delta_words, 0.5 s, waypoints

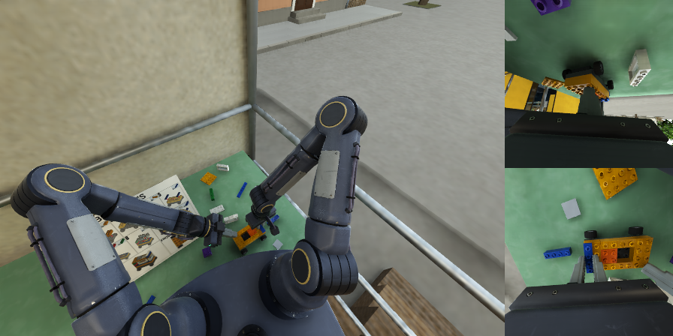R 32 734 277, 0 100 0, -83 0 -56, 14. L -76 733 235, 71 70 4, -6 -1 100, 0. Base. Camera 804, 0 79 62, 100 0 0

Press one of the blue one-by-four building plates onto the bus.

R right 10 up 50 cw 9 L left 10 up 50 away 10 tipleft 1 B500500500
